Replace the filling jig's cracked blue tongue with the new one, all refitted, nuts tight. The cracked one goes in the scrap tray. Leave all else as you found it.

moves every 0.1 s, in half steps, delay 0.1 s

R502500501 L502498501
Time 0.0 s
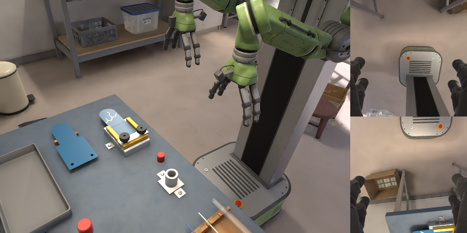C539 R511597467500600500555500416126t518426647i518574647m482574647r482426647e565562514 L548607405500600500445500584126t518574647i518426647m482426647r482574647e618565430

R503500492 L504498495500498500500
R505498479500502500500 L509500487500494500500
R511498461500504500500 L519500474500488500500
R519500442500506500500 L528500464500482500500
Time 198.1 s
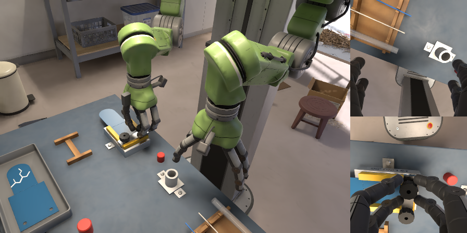C539 R483622394500600500578500438015t519485647i518516647m482516647r482484646e499577466 L525607348500600500412500548126t518574647i518426647m482426647r482574647e575565403

R502498501500378500500
R499498502497378500500
R500500503498378499500
R502500501500378500500
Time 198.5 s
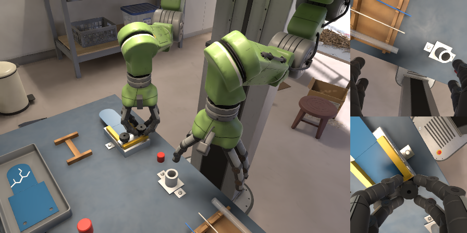C539 R483621394500600500598500522015t519485647i518516647m482516647r482484646e499573467 L525607348500600500412500548126t518574647i518426647m482426647r482574647e575565403

R502498501499378502500
R502498501499378502500e500496503
R500500503500380500500e500504500
R500498500500378500500e500504497
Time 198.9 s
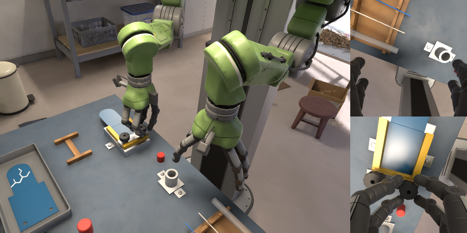C539 R483622394500600500535500594015t519485647i518516647m482516647r482484646e499571468 L525607348500600500412500548126t518574647i518426647m482426647r482574647e575565403

R500498500500378500500e500500500
R500500500500378500500e500500500
R500500503500378500500e500500500
R500498503499378502500e500500503
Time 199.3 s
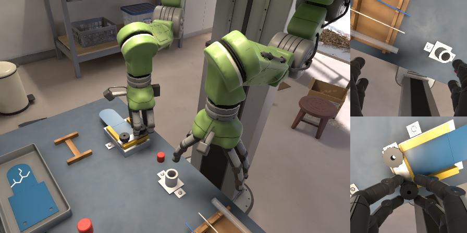C539 R483621394500600500449500586015t519485647i518516647m482516647r482484646e499571468 L525607348500600500412500548126t518574647i518426647m482426647r482574647e575565403

R502498501499378502500e500502500
R500498500500378500500
R500498500500378500500e500500500 Le500498500
R500498503500386500500
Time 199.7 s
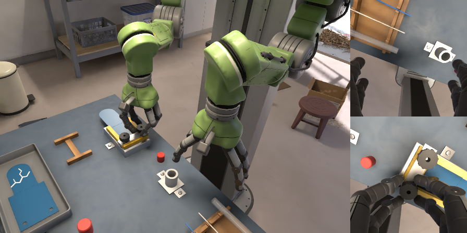C539 R483621394500600500403500525015t519485647i518516647m482516647r482484646e499570468 L525607348500600500412500548126t518574647i518426647m482426647r482574647e575565403

R500500503500428500500
R500500500500472500500
hold
R502498501
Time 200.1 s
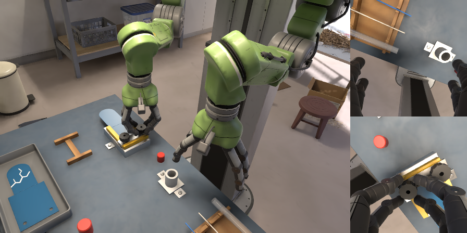C539 R483621394500600500402500482015t519485647i518516647m482516647r482484646e499569468 L525607348500600500412500548126t518574647i518426647m482426647r482574647e575565403

Rt499503500i500497500m500497500r500502500
Rt499505500i500495500m500495500r500504500
R500500500500502500500t500505500i500495500m500494500r500504500
Rt500505500i500495500m500494500r500504500
R500498503500504500500t500505500i500495500m500494500r500505500
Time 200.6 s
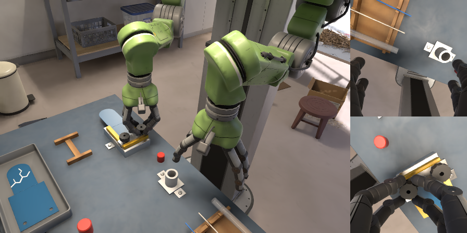C539 R483621394500600500402500483006t518489647i518512647m482512647r482487646e499569468 L525607348500600500412500548126t518574647i518426647m482426647r482574647e575565403

R500498503t500505500i500495500m500494500r500499500
R502500501500510500500t500501499i500498499m500497499r500501499
R500500500500550500500t500506496i500491495m500491495r500508496
R502500501500594500500t500509495i500487493m500486492r500515494
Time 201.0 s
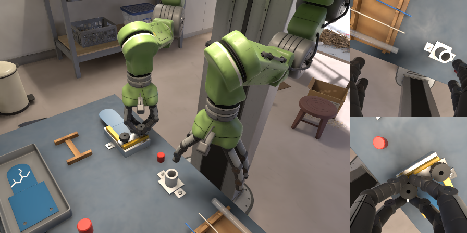C539 R483621394500600500401500486000t518493647i518508647m482507648r482489646e499570468 L525607348500600500412500548126t518574647i518426647m482426647r482574647e575565403

R502500501500618500500r500513495
R502498501500622500500t500510496i500487494m500486493r500512495
R500498500500622500500t500511495i500485493m500484492r500513494
R500498500500620500500t500512494i500483491m500482490r500515492
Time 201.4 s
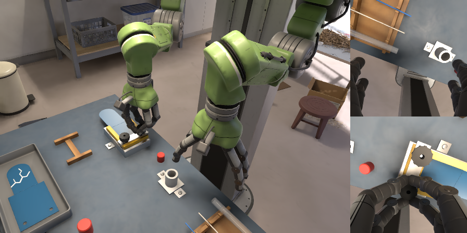C539 R483621394500600500419500559000t519494646i518506645m482506646r482494645e499574467 L525607348500600500412500548126t518574647i518426647m482426647r482574647e575565403

R500498500500622500500m500481490
R500498500500622500500i500483491
R500498500500622500500
R500498500500622500500
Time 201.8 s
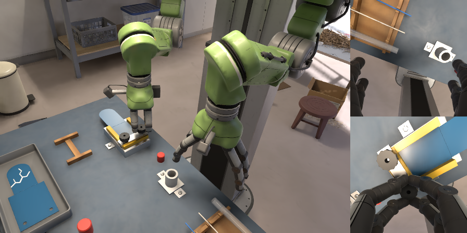C539 R483621394501600500495500600000t519494646i518505645m482505646r482494644e499579466 L525607348500600500412500548126t518574647i518426647m482426647r482574647e575565403

R500498500500622500500r500515493e500506497
R500498500500622500500e500496500
R500498500500622500500
R500498500500622500500e500504497
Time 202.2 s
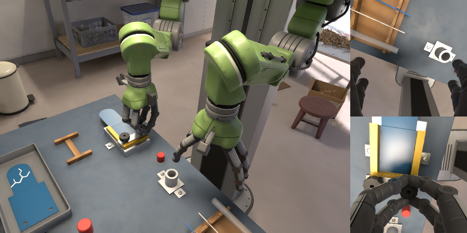C539 R483621394500600500574500567000t519494646i518505645m482506646r482494645e499581466 L525607348500600500412500548126t518574647i518426647m482426647r482574647e575565403

R500498500500622500500e500498500
R500498500500622500500e500494500
R499498502500622500500
R499498502500622500500
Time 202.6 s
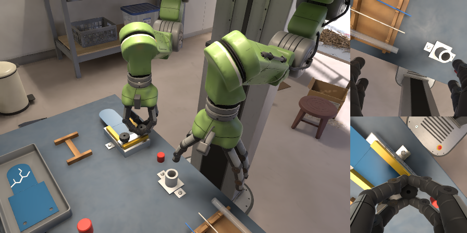C539 R483621394500600500599500485000t519494646i518505645m482505646r482494645e499581466 L525607348500600500412500548126t518574647i518426647m482426647r482574647e575565403

R500498500500622500500
R500498500500622500500
R499498502498622499500
R499498502498622499500
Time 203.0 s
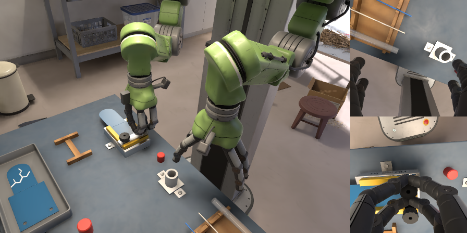C539 R483621394500600500551500414000t519494646i518505645m482505646r482494645e498585464 L525607348500600500412500548126t518574647i518426647m482426647r482574647e575565403

R502500501500622500500
R502500501500622500500
R500498503500622500500
R502498501500622500500t499512494
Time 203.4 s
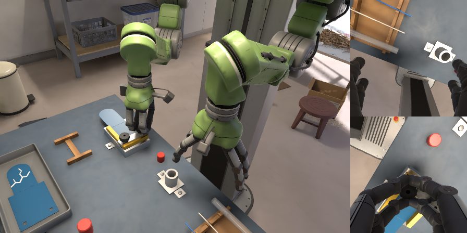C539 R483622394500600500465500406000t519494646i518505645m482503645r482496644e498587464 L525607347500600500412500548126t518574647i518426647m482426647r482574647e575565403

R502498501500622500500
R502498501498614499500
R502498501498572499500
R502498501500528500500
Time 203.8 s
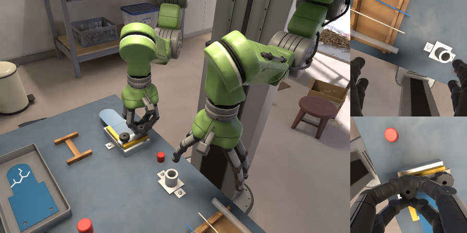C539 R482622394500600500406500466000t519496645i518503644m482503645r482497644e498587464 L525607348500600500412500548126t518574647i518426647m482426647r482574647e575565403

Rt499509496i500488494m500487493r500510495e501492506
Rt499507497i500491496m500490495r500507497
hold
Ri500490495m500489494r500508496
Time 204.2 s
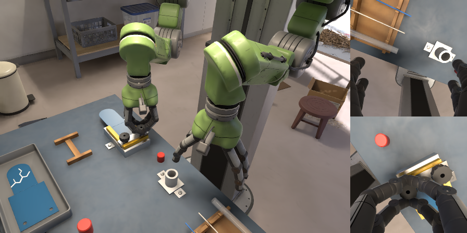C539 R482622394500600500403500477000t519496645i518503644m482503645r482497644e498586464 L525607348500600500412500548126t518574647i518426647m482426647r482574647e575565403

Rt499503498i500495497m500494497r500504498
R502498501500490500500t499495500i500504500m500505500r500495501
R502498501500450500500t499490501i500511501m500512501r500489502
R502498501500406500500t499489502i500512502m500513502r500488503
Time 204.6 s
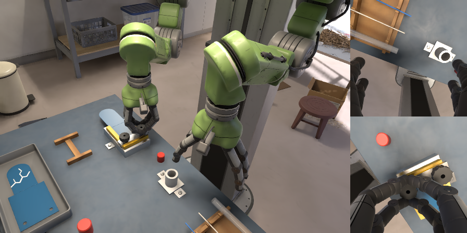C539 R483622394500600500404500471000t519493645i518506645m482505645r482494644e498586464 L525607348500600500412500548126t518574647i518426647m482426647r482574647e575565403

R502498501500382500500t500491501i500511502m500512502r500489502
R502500501500378500500i500504501r500495501
R502500501500378500500t500499500m500501500r500499500
R500500503500378500500t500501500i500499500r500501500
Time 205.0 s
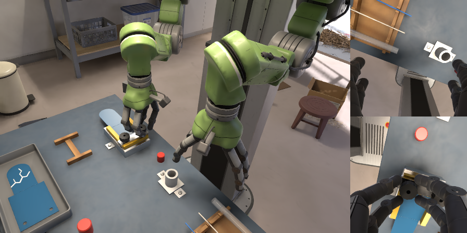C539 R483621394500600500458500409018t519483646i518517647m482518647r482483647e499583465 L525607348500600500412500548126t518574647i518426647m482426647r482574647e575565403

R500498503500378500500t500502500m500498500
R502498501500378500500r500501500
R500498500500378500500
R500500500500378500500
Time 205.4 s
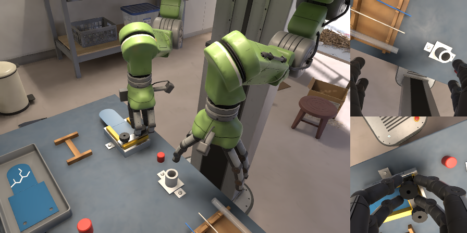C539 R483621394500600500544500410015t519485646i518516647m482516647r482484647e499579466 L525607348500600500412500548126t518574647i518426647m482426647r482574647e575565403

R500500500500378500500
R500498503500380500500
R500498503500380500500
R500500503500378500500
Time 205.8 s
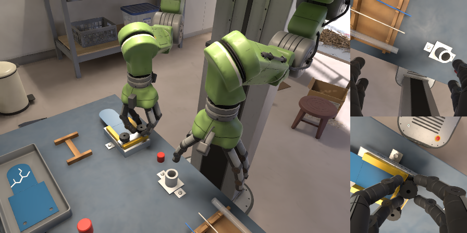C539 R483621394500600500597500477015t519485646i518516647m482516647r482484647e499575467 L525607348500600500412500548126t518574647i518426647m482426647r482574647e575565403

R502500501498378499500
R502498501498378499500
R500498500499378502500e500494503
R500498500499378502500
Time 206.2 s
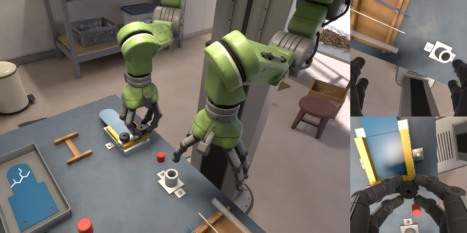C539 R483621394501600500579500561015t519485646i518516647m482516647r482484647e499571468 L525607348500600500412500548126t518574647i518426647m482426647r482574647e575565403

R502500501500378500500e500498500
R500498503500378500500e500500500
R500500503500378500500e500502500
R500498503500378500500e500500500
